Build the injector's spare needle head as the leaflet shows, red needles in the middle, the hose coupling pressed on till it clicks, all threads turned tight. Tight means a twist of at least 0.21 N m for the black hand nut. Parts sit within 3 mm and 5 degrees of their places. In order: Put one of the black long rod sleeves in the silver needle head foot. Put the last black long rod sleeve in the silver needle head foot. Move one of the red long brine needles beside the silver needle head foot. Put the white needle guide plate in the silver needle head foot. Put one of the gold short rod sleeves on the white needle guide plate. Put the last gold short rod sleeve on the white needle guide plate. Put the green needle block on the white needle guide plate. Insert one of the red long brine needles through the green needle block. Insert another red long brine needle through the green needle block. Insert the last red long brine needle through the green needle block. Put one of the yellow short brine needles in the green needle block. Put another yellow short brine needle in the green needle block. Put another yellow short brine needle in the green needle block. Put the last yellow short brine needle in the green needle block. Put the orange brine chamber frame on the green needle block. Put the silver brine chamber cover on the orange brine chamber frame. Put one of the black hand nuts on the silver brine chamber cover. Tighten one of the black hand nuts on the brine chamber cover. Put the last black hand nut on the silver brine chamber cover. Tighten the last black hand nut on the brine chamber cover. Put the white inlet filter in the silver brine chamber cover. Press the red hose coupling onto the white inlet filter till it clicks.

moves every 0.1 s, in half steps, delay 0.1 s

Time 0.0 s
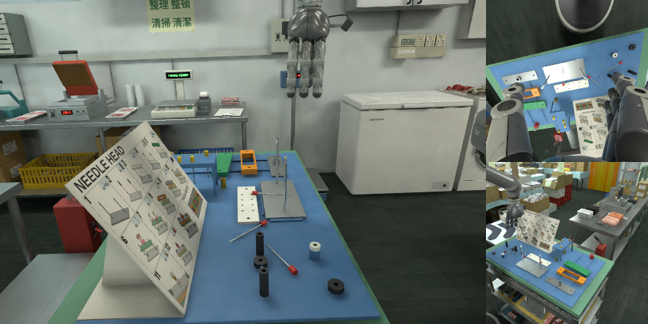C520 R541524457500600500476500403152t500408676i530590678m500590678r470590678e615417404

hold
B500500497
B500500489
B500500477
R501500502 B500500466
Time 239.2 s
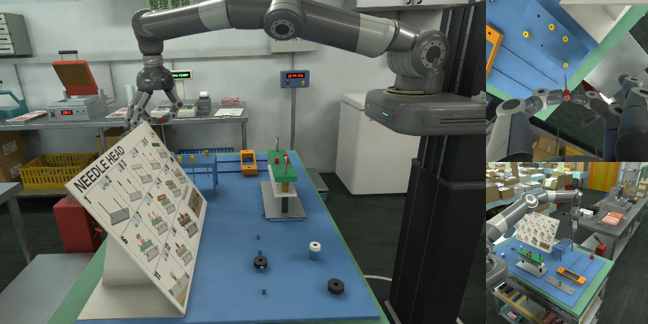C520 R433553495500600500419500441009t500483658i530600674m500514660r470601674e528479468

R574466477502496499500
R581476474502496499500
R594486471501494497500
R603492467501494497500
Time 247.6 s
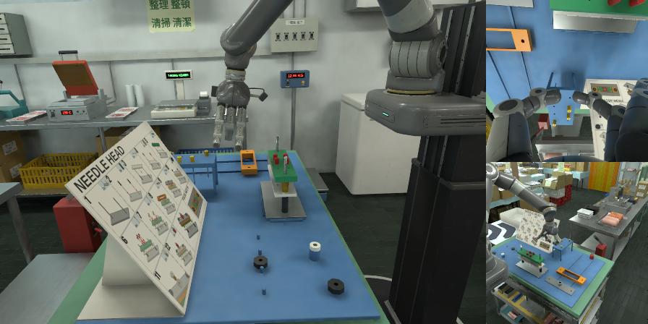C520 R484566483484599496508498400018t500478658i530623659m500519660r470622659e563442436

R422518535501452512500
R443516523499464510500
R466512513498478508500
R484506508499488506500
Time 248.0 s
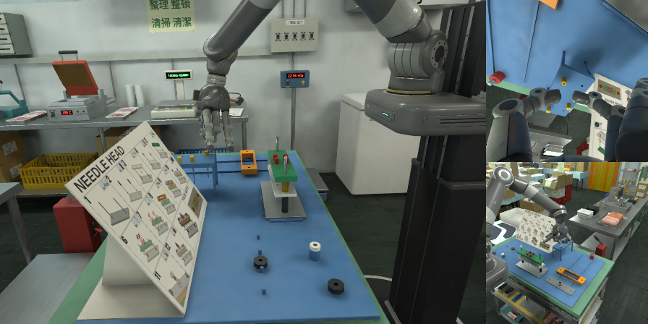C520 R468570490480597490541499409018t500478658i530623659m500519660r470622659e550448448

R495502503
hold
hold
R500500500
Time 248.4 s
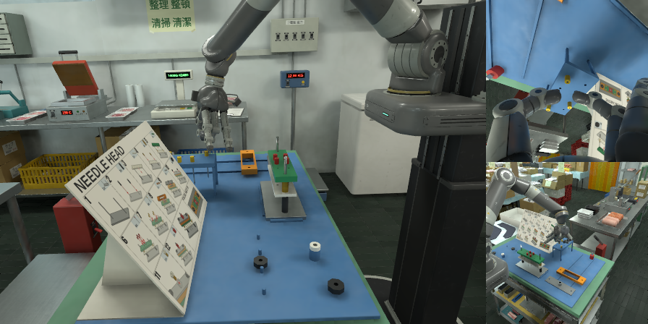C520 R467570491478597489544500410018t500478658i530623659m500519660r470622659e549449450

hold
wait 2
R500508500
R499520498
R499532496
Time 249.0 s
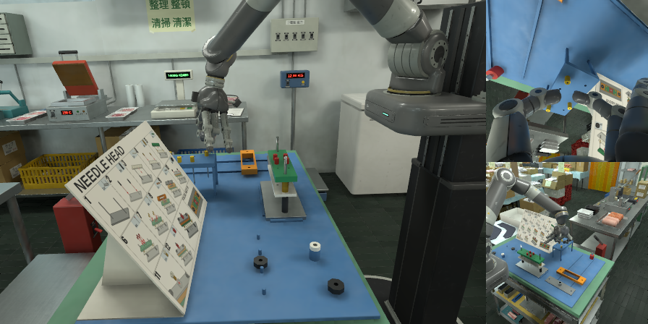C520 R467572491478597489544500410018t500478658i530623659m500519660r470622659e548449450

R499538496
R500536500
R500530500
R500520500
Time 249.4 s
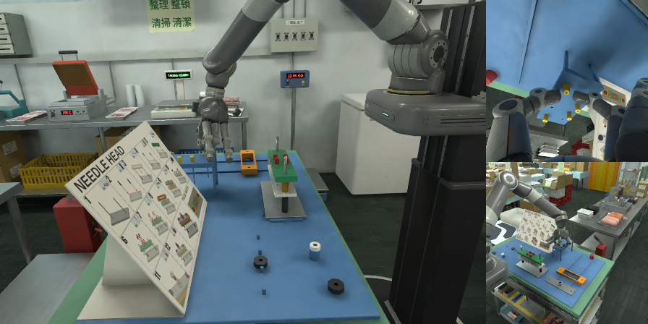C520 R467579490478597489544500410018t500478658i530623659m500519660r470622659e545453450

R502512499
hold
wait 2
Rt500505500i500502498m500495500r500503497
hold
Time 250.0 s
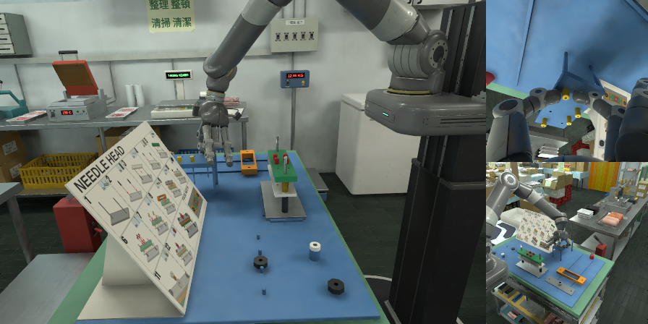C520 R467582490478597489544500410018t500478658i530623659m500519660r470622659e544454450

Rt500505500m500495500
Rt500504500m500495500r500503497
Rt500500499i500502498m500498499
Rt500501498i500499501m500495497r500499500
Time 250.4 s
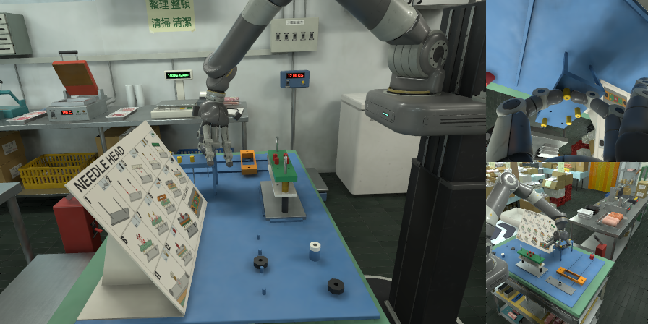C520 R467581490478597489544500410010t500482658i530622660m500515661r470621660e544454450

Ri500495504r500496503
Rt500503499i500493505m500495498r500495504
Rt500503499i500493505r500497502
Ri500492505r500499501
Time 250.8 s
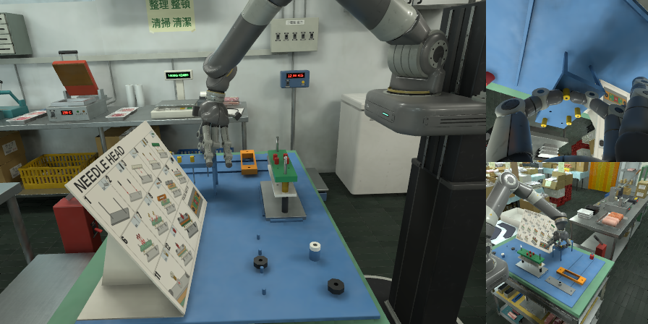C520 R467582490478597489544500410009t500482657i530617664m500514660r470613666e544454450

Ri500492505
R500498500i500492505r500501499
R500494500i500492505
R500480500
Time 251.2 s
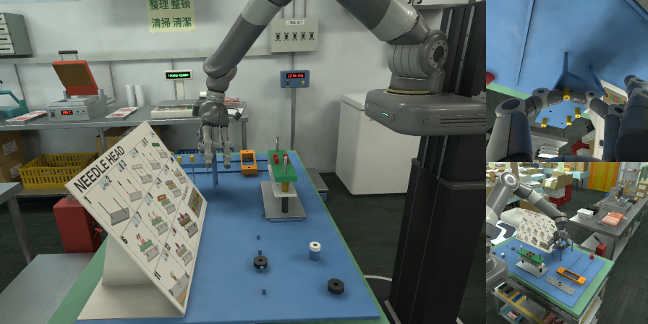C520 R467581490478597489544500410009t500482658i530607670m500514660r470611668e544454450

R500460500
R501442502i500497501
R500430500
R504428499500498500500
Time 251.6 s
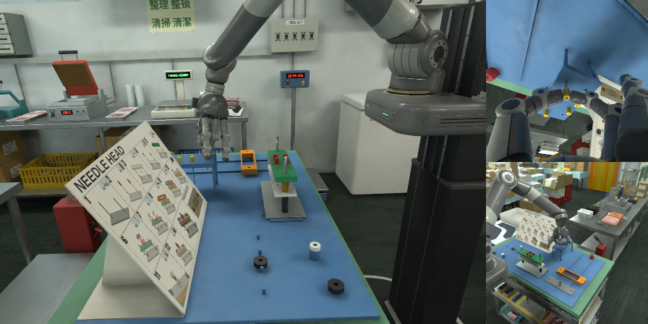C520 R467573490478597489544500410009t500482658i530601673m500514660r470607671e548450450

R514432496500492500500
R538446492500476500500
R570468482500456500500
R593484477501440497500
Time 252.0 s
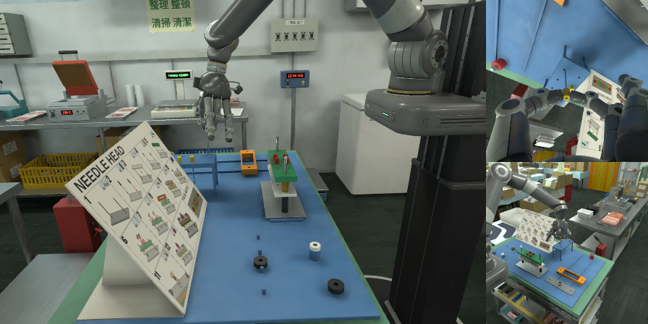C520 R471559489478597487552500414009t500482658i530600674m500514660r470607671e556441450

R602492473501434497500
R606494472499432498500
R608494471499430498500
R604494471499432498500
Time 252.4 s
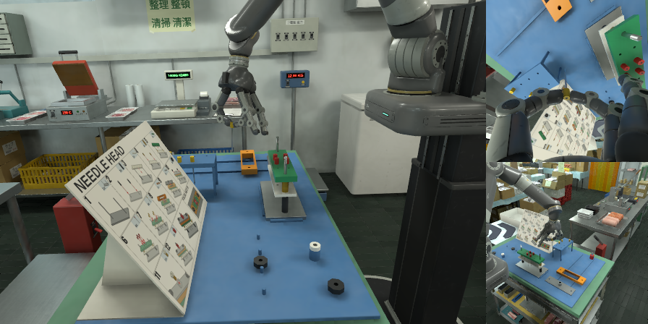C520 R493556483487597480585501448009t500482658i530600674m500514660r470607671e568430454

R595494473499438498500
R583496476501446497500e544476509
R567498482501456497500e537482504
R549498487501468497500e526488507
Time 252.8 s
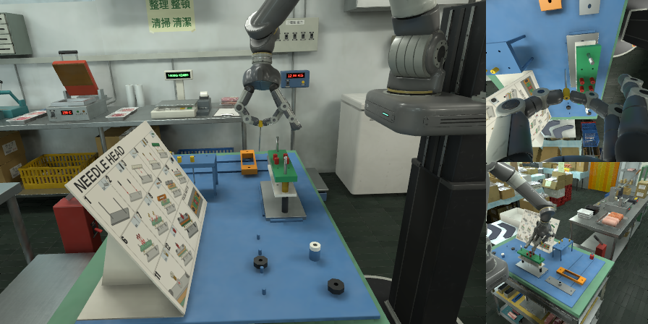C520 R514555477497597476600501492009t500482658i530600674m500514660r470607671e580422458

R530498492499480498500e515492504
R517498496499488498500e507496503
hold
hold
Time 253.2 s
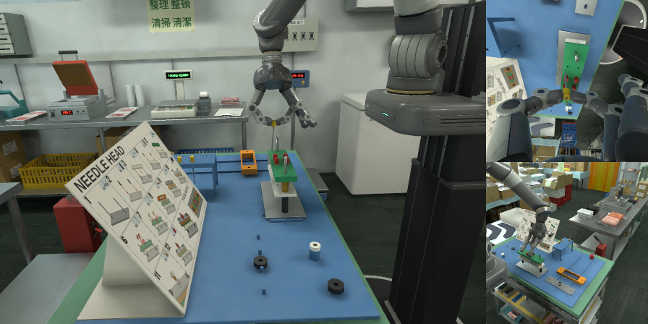C520 R522555475502597476599501510009t500482658i530600674m500514660r470607671e584420459

hold
hold
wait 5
R500502500
hold
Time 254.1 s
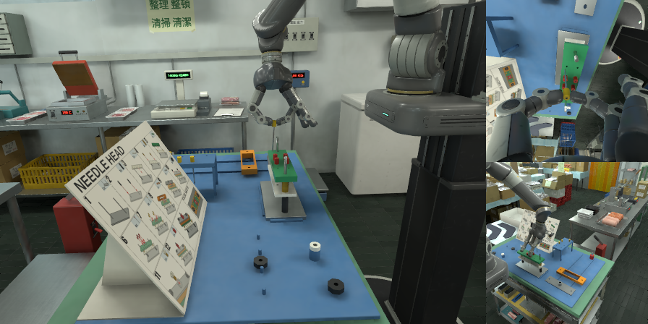C520 R522555475503597476599500510009t500482658i530600674m500514660r470607671e584420459

R500504500501500497500
R500508500501500494500
R499510498500500493500
R499510498498500494500
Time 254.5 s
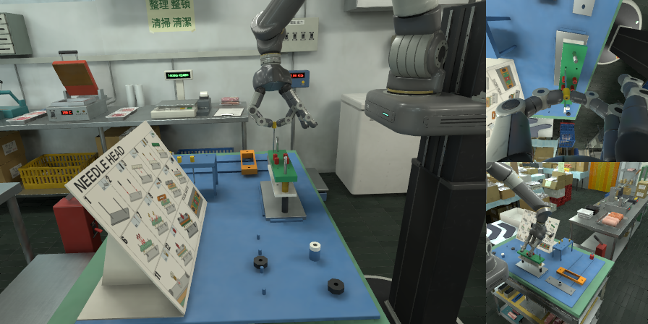C520 R522556475505597476599497510009t500482658i530600674m500514660r470607671e582421458

R500510500499500496500
R500508500
R500508500
R500510500
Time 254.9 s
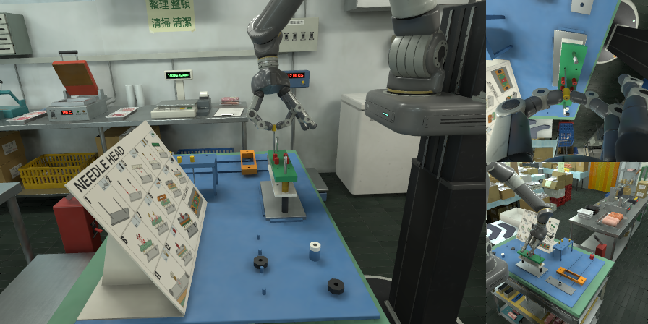C520 R522558475508597476599494510009t500482658i530600674m500514660r470607671e579423457

R500510500
R500510500
R500508500
R500506500
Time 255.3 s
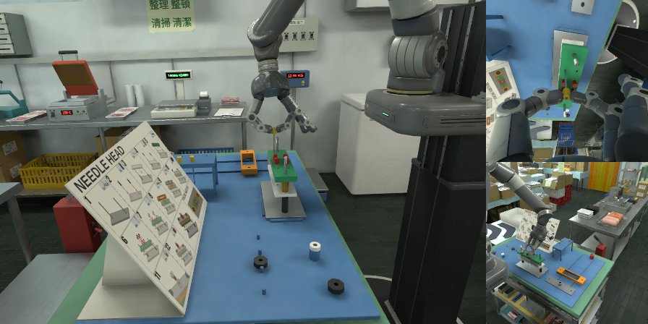C520 R522560475508597476599494511009t500482658i530600674m500514660r470607671e577424456

R501504502
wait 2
R500500500
Rm500495497
hold
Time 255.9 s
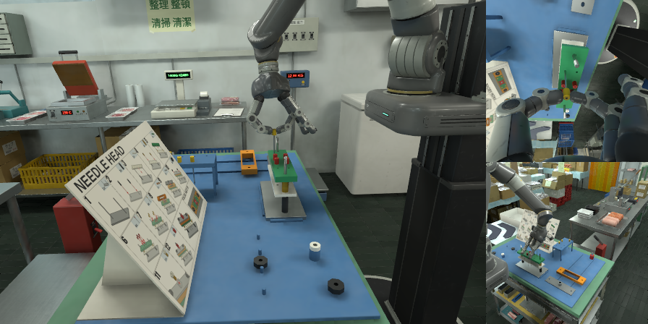C520 R522561475508597476599494510009t500482658i530600674m500514660r470607671e576425456

hold
R500510500
R500522500
R500540500
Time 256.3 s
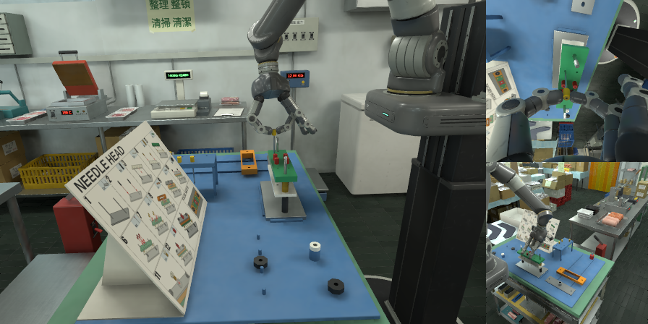C520 R522562475508597476599495510009t500482658i530600674m500514660r470607671e576425456

R500554500
R501558502
R500550500
R500536500
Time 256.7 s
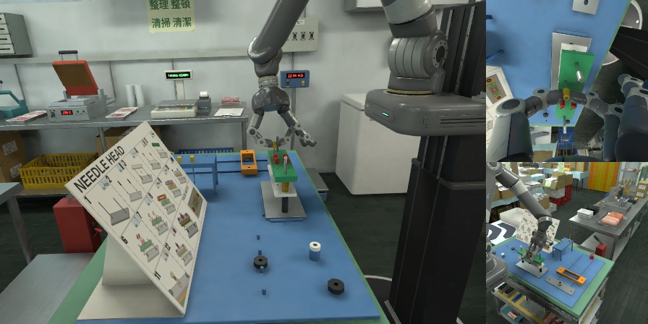C520 R522573475508597476599494510009t500482658i530600674m500514660r470607671e567430454

R500520500
R500508500500502500500
hold
hold
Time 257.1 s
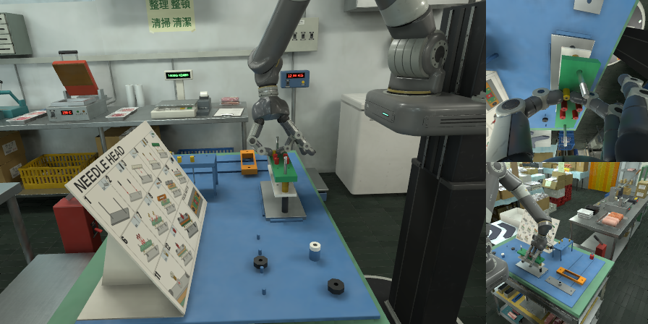C520 R522578475508597476599494510009t500482658i530600674m500514660r470607671e563433454

Rt500501500m500497499r500502499
Rt500501500m500499500r500501500
Rt500498500m500502500
Rt500497500m500503500
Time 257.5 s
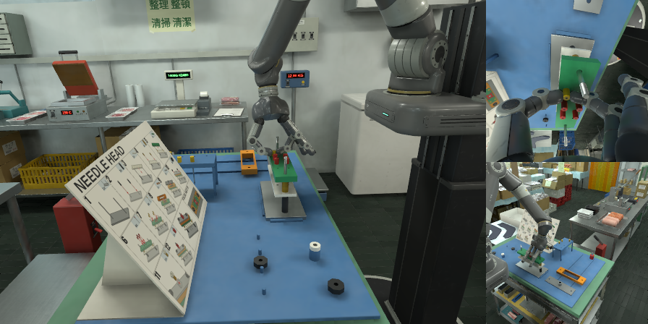C520 R522578475508597476599494510009t500482658i530600674m500514660r470607671e563433454

Rt500496500m500503500
Rm500502500
Rt500499500i500511494m500502500r500509494
Ri500518489m500502500r500507495
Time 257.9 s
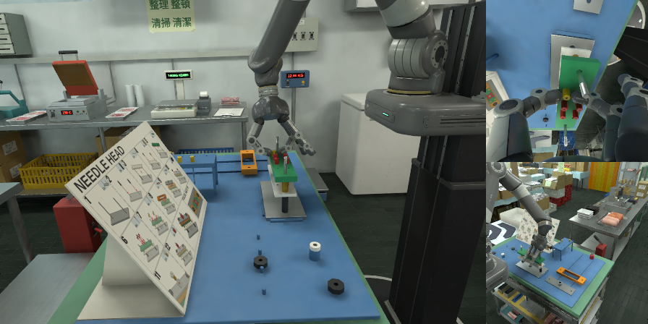C520 R522578475508597476599494510016t500478658i530600674m500517660r470606672e563433454

Ri500518488r500513490
Ri500513490r500509493
Ri500508494
Ri500505496r500505496
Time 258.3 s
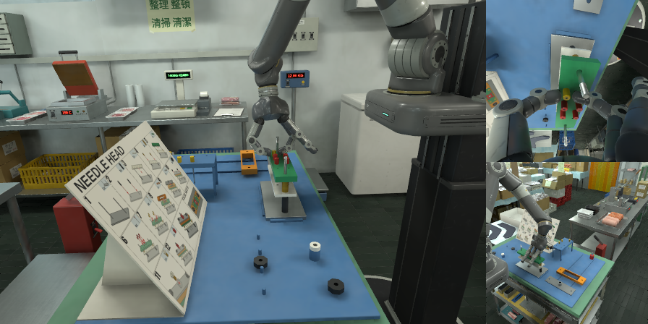C520 R522578475508597476599494510018t500478658i530619661m500519660r470615666e563433454

R500496500r500505496
R500490500i500501499r500505496
R496478501500496500500r500505496
R489466502500492500500r500505495
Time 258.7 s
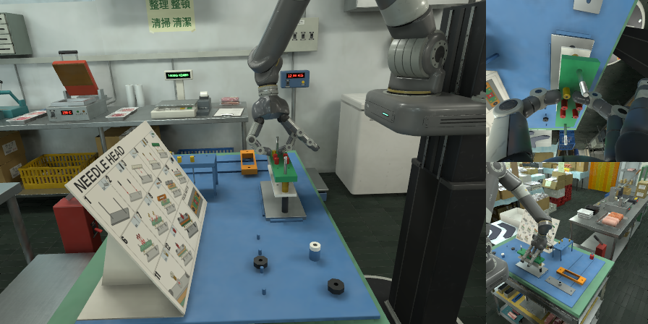C520 R522577475508597476599494510018t500478658i530624658m500519660r470620662e564433454

R473460503500482500500
R452460503500470500500r500504496
R426468504499456503500r500503497
R408478506499442503500r500503497
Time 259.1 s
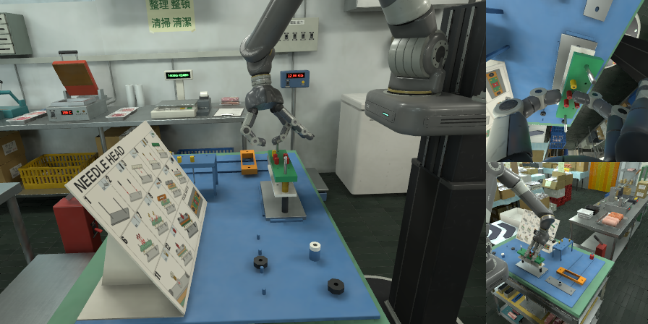C520 R516569476511597477597495524018t500478658i530625657m500519660r470620661e566431454

R399486507498436501500
R394492506497434502500r500503497
R394498506498436504500r500503497
R395502508498436504500r500503497
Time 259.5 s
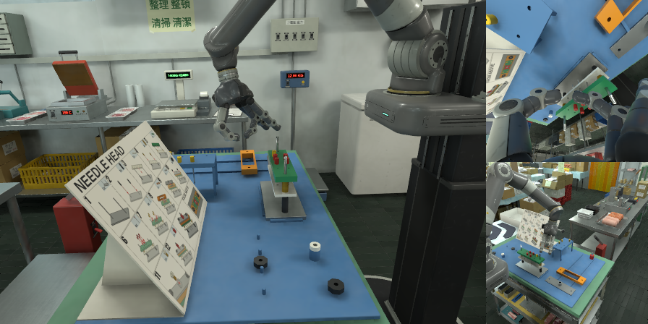C520 R494565477519597483576496565018t500478658i530625657m500519660r470619662e554441455

R398508506498436504500r500503497
R400516505498438504500r500503497
R411518504498444504500
R427518503498454504500r500505496
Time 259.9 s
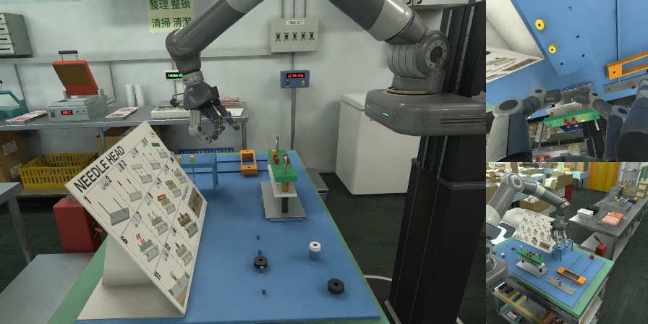C520 R472567479524597493535498594018t500478658i530625657m500519660r470616664e540457459

R447516504498468504500r500506495
R468512502497480502500
R484506501498490501500r500505496
R493502500499496503500r500505496
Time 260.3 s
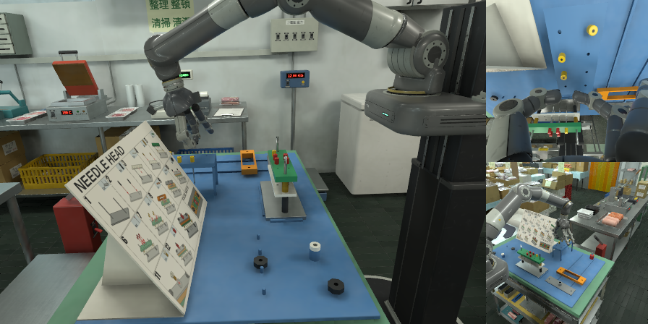C520 R459570480525597498509500600018t500478658i530625657m500519660r470618663e533468463

R499500498r500505496
Rr500503497
hold
hold
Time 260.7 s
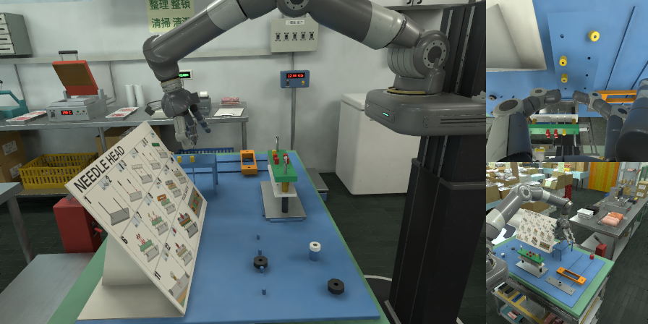C520 R459570480524597498507501600018t500478658i530625657m500519660r470623658e533469463

hold
hold
R499508498
R498518497502500499500
R497530495
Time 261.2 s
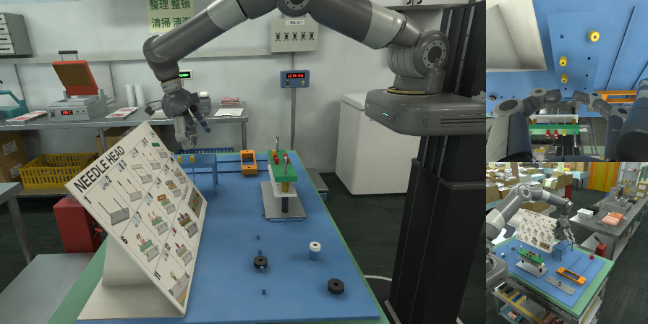C520 R458571480524597498507501600018t500478658i530625657m500519660r470624657e533469462

R497536495
R498536497
R499530498
R500520500
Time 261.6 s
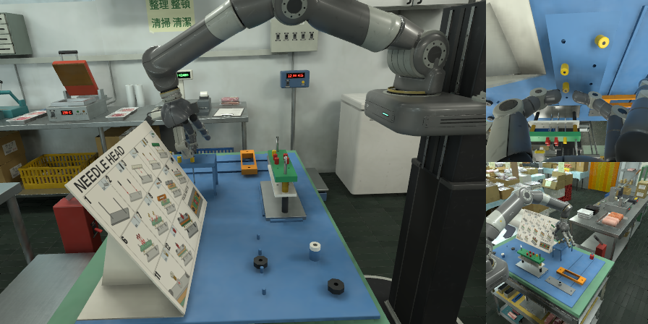C520 R458578479525597499507500600018t500478658i530625657m500519660r470624657e531474462

R500512500
R500506500
hold
hold
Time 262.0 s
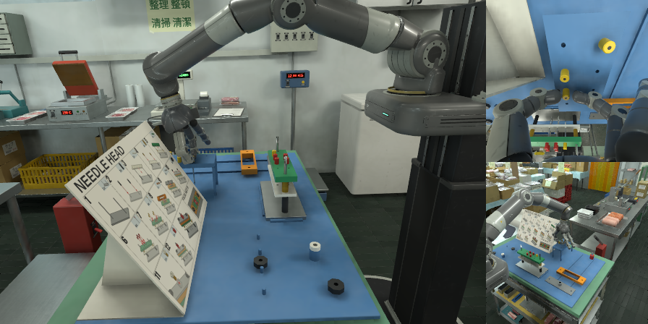C520 R458581479524597498507500600018t500478658i530625657m500519660r470624657e530476462

R500498500
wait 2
Rt500505500m500495500
hold
Rm500495500
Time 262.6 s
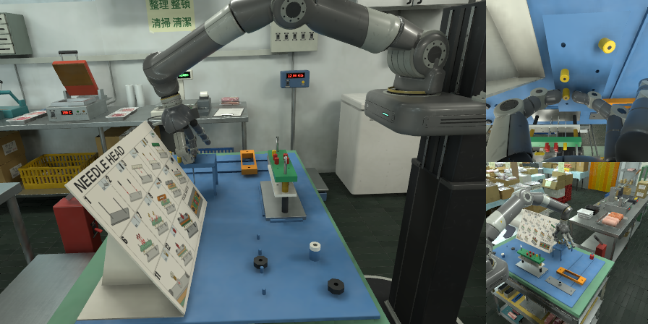C520 R458581479524597498507500600014t500480658i530625657m500517660r470624657e530475462

Rt500501500m500498500
Rt500500499i500499501m500497498r500499501
Rt500501498i500493506m500495497r500493506
hold
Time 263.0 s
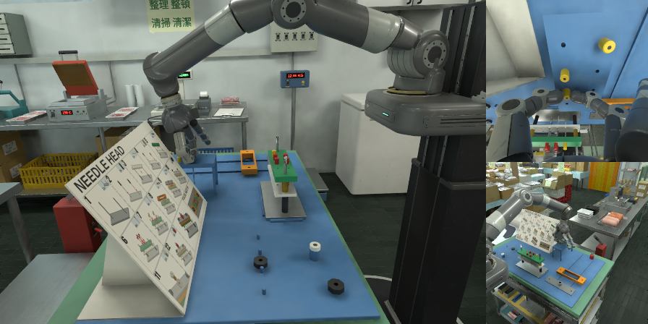C520 R458581479524597498507500600010t500482658i530624658m500515660r470624658e530475462

Rt500503499i500492506m500495498r500492506
Ri500492506r500492506
Ri500492506r500492506
Ri500492505r500492505
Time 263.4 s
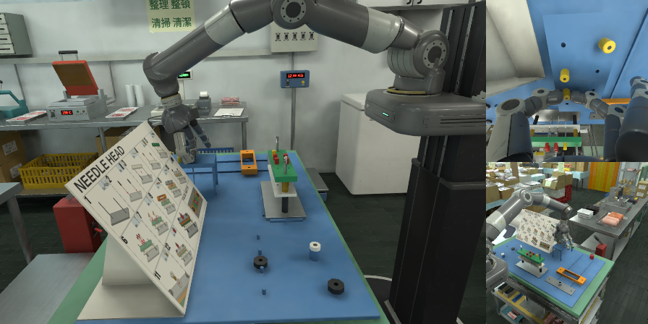C520 R458581479524597498507500600009t500482657i530614666m500514660r470614666e530475462

R500498500i500492505r500492505
R500494500i500494504r500493504
R500482500i500494503r500493504
R500464500
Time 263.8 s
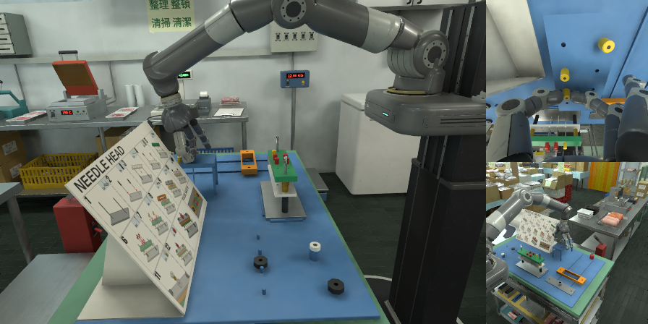C520 R458580479524597498507500600009t500482657i530605671m500514660r470605671e530475462

R501444502
R501432502i500498501
R504428499500502500500
R511432495500506500500
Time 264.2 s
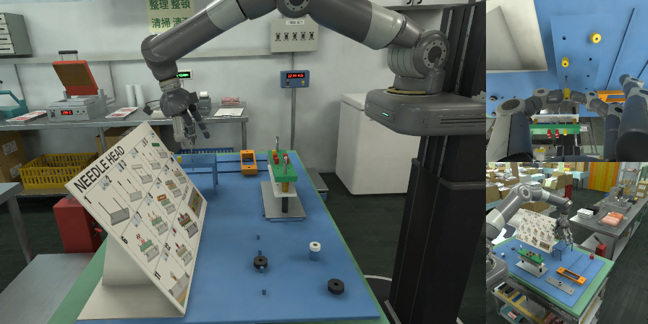C520 R458568479524597498507500600009t500482657i530601673m500514660r470601673e532469462

R532446486499520498500
R562464473501540497500
R588480463501554497500
R603490455500562500500
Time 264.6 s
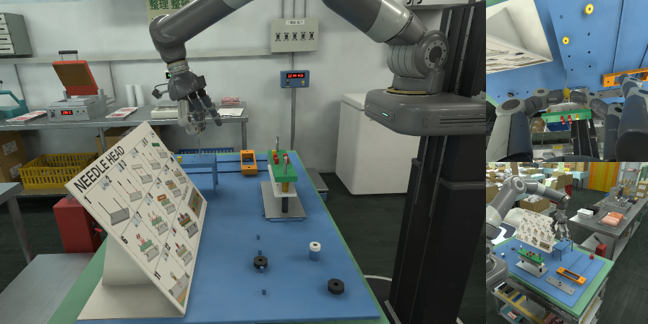C520 R467558474523597493529500596009t500482657i530600674m500514660r470601674e540457459

R609494454500566500500
R609494454499566498500
R609494454499566498500
R609494454501566497500
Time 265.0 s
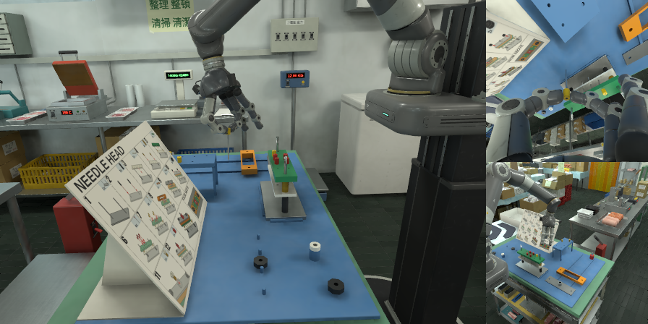C520 R491556464516597482571501570009t500482657i530600674m500514660r470601674e557439452

R604494454501564497500
R596494457501558497500
R582496464501548497500
R566496473499538498500
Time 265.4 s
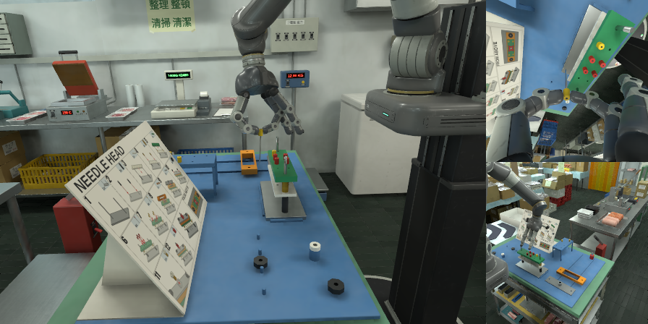C520 R513555454507597477595500530009t500482657i530600674m500514660r470601674e578425451

R547498480500528500500
R530498487502518499500
R514498493501510497500
hold
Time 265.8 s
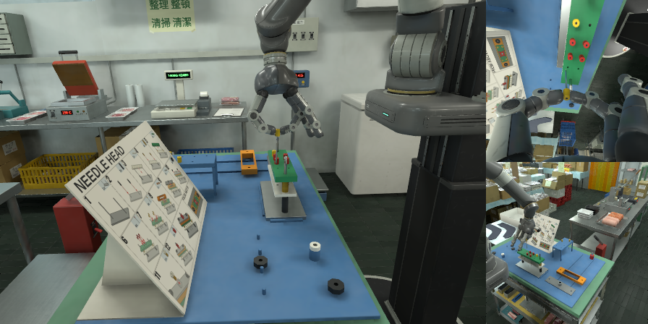C520 R522555450502597476599500510009t500482657i530600674m500514660r470601674e590419455

hold
hold
hold
hold
hold
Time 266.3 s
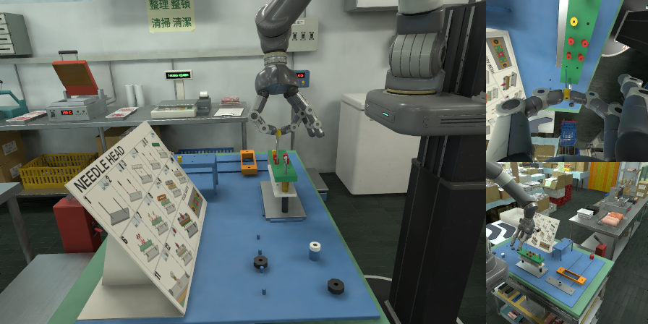C520 R522555450503597476600499510009t500482657i530600674m500514660r470601674e590419455

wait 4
R500502500
R500504500499500498500
R501508502
R499510503499500496500
R500510500
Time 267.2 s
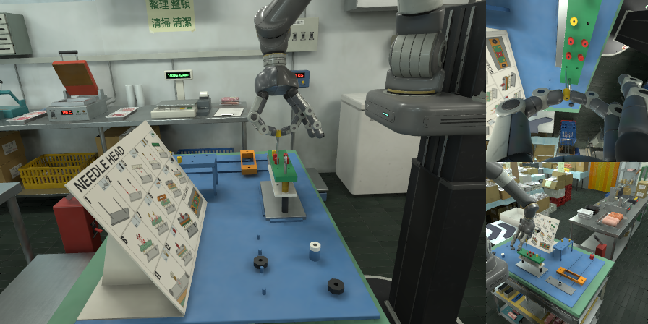C520 R522556450504597475599499510009t500482657i530600674m500514660r470601674e589420454

R499510498
R500508500
R499508503
R499510503
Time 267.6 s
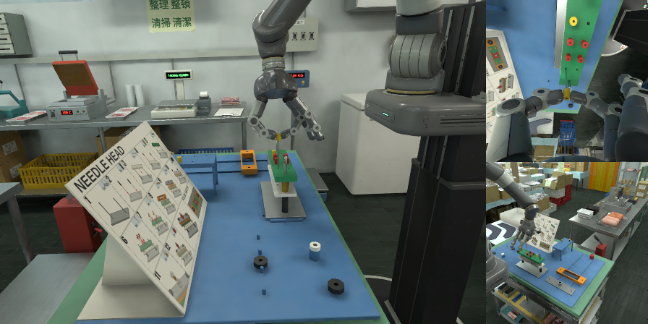C520 R522558450506597475599497510009t500482657i530600674m500514660r470601674e587421453

R500510500
R502508499
R502508499
R500508500
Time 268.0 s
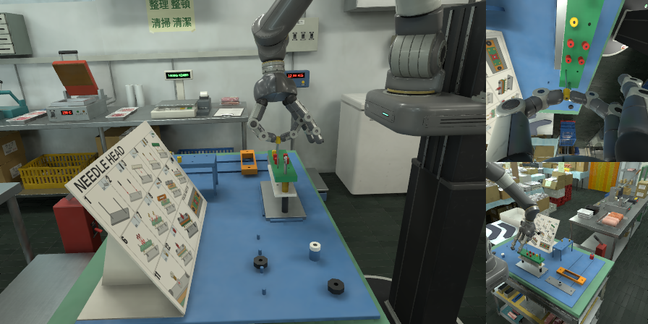C520 R522560450505597475599497510009t500482657i530600674m500514660r470601674e585422452

hold
hold
hold
hold
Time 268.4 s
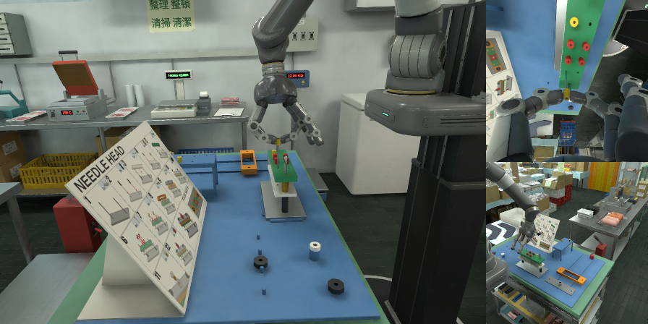C520 R522561450505597475599497510009t500482657i530600674m500514660r470601674e584422451

R500510500
R500524500
R500542500499498498500
R500554500e458530473
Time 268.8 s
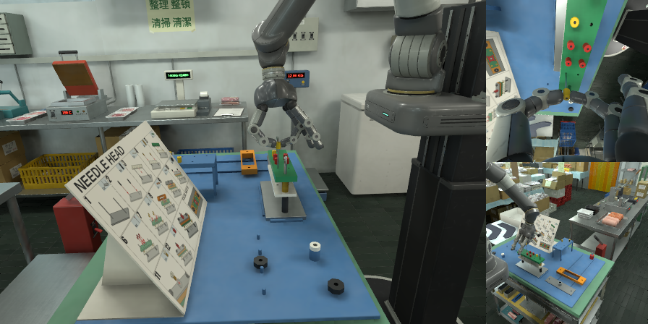C520 R522565450506597475599497510009t500482657i530600674m500514660r470601674e582423450

R498556501e459532475
R501550502e463526484
R501534502e473518492
R501520502e485510496
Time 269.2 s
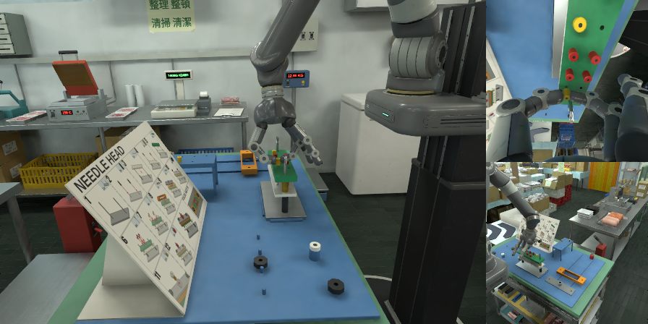C520 R522576450507597475599496511009t500482657i530600674m500514660r470601674e573430446

R500510500e494506499
Re500502500
hold
hold
